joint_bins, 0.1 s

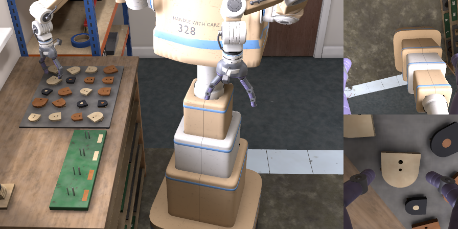R joints 73 109 -114 76 -51 15 -12, 53 -708 857, 0 0 -100, 29 96 0, 66, tips 0 -41 146, 0 41 147. L joints 131 11 -120 89 -71 40 -106, 412 161 1123, 0 0 -100, 0 -100 0, 126, tips 0 75 146, 0 -74 147. Torso joints 552. Base. Camera 1635 372 2022, -75 -25 -61, -29 96 -3

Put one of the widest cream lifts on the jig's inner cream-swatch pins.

128 128 128 128 128 128 128 133 128 128 128 128 128 128 128 128 128 128 128 128 128 255 128 128 128 128 128 128 128 128 128 128
